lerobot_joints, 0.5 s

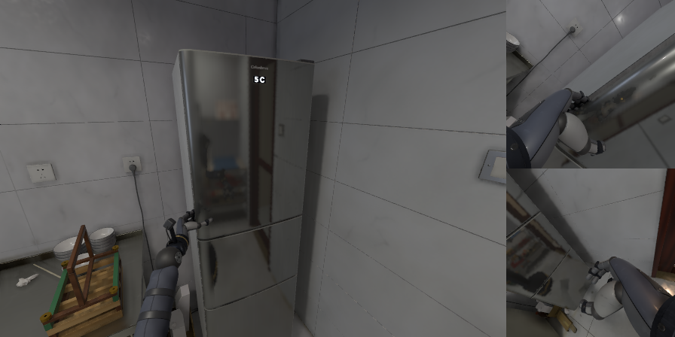R joints -24 9 0 128 25 -49 61, 426 -154 137, 37 77 -52, 82 -54 -21, 40, tips 15 20 124, 24 75 125, 6 74 125, -10 40 66, -22 39 59. L joints 31 7 16 81 19 -25 70, 755 371 348, 89 -46 0, -46 -89 0, 75, tips 15 -2 124, 21 -92 125, 4 -93 125, -13 -92 122, -27 -92 108. Torso joints 797. Base. Head 13 17. Camera 141 22 755, 93 22 -29, 23 -97 0
{"right_j1.pos": -23.8, "right_j2.pos": 9.4, "right_j3.pos": 0.4, "right_j4.pos": 128.3, "right_j5.pos": 25.1, "right_j6.pos": -48.8, "right_j7.pos": 61.3, "right_grip.pos": 42, "right_thumb_x.pos": 14.7, "right_thumb_y.pos": 19.6, "right_thumb_z.pos": 124.1, "right_index_x.pos": 24.1, "right_index_y.pos": 74.6, "right_index_z.pos": 124.9, "right_middle_x.pos": 6.4, "right_middle_y.pos": 74.4, "right_middle_z.pos": 125.2, "right_ring_x.pos": -9.7, "right_ring_y.pos": 40.3, "right_ring_z.pos": 65.8, "right_little_x.pos": -21.5, "right_little_y.pos": 39.2, "right_little_z.pos": 59.4, "left_j1.pos": 31.5, "left_j2.pos": 7.3, "left_j3.pos": 16.5, "left_j4.pos": 81.3, "left_j5.pos": 19.1, "left_j6.pos": -25.0, "left_j7.pos": 70.1, "left_grip.pos": 78, "left_thumb_x.pos": 14.7, "left_thumb_y.pos": -2.1, "left_thumb_z.pos": 124.3, "left_index_x.pos": 21.0, "left_index_y.pos": -91.8, "left_index_z.pos": 125.1, "left_middle_x.pos": 3.9, "left_middle_y.pos": -92.8, "left_middle_z.pos": 124.9, "left_ring_x.pos": -12.8, "left_ring_y.pos": -91.8, "left_ring_z.pos": 121.7, "left_little_x.pos": -27.4, "left_little_y.pos": -92.3, "left_little_z.pos": 107.8, "t1.pos": 797.3, "forward.pos": 0.0, "left.pos": 0.0, "turn_left.pos": 0.0, "pan.pos": 13.3, "tilt.pos": 17.1}

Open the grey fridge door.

{"right_j1.pos": -24.4, "right_j2.pos": 9.8, "right_j3.pos": 0.7, "right_j4.pos": 128.7, "right_j5.pos": 25.6, "right_j6.pos": -48.5, "right_j7.pos": 61.3, "right_grip.pos": 42, "right_thumb_x.pos": 14.8, "right_thumb_y.pos": 19.4, "right_thumb_z.pos": 124.1, "right_index_x.pos": 24.1, "right_index_y.pos": 74.6, "right_index_z.pos": 124.9, "right_middle_x.pos": 5.9, "right_middle_y.pos": 74.8, "right_middle_z.pos": 125.2, "right_ring_x.pos": -9.7, "right_ring_y.pos": 40.3, "right_ring_z.pos": 66.0, "right_little_x.pos": -21.3, "right_little_y.pos": 39.2, "right_little_z.pos": 59.1, "left_j1.pos": 28.3, "left_j2.pos": 5.1, "left_j3.pos": 16.7, "left_j4.pos": 87.6, "left_j5.pos": 16.2, "left_j6.pos": -27.4, "left_j7.pos": 72.0, "left_grip.pos": 68, "left_thumb_x.pos": 14.7, "left_thumb_y.pos": -2.0, "left_thumb_z.pos": 124.3, "left_index_x.pos": 21.2, "left_index_y.pos": -90.3, "left_index_z.pos": 125.6, "left_middle_x.pos": 4.0, "left_middle_y.pos": -91.4, "left_middle_z.pos": 125.9, "left_ring_x.pos": -12.8, "left_ring_y.pos": -92.0, "left_ring_z.pos": 121.7, "left_little_x.pos": -27.4, "left_little_y.pos": -92.8, "left_little_z.pos": 108.6, "t1.pos": 796.9, "forward.pos": 0.2, "left.pos": 0.0, "turn_left.pos": 0.0, "pan.pos": 13.4, "tilt.pos": 17.2}
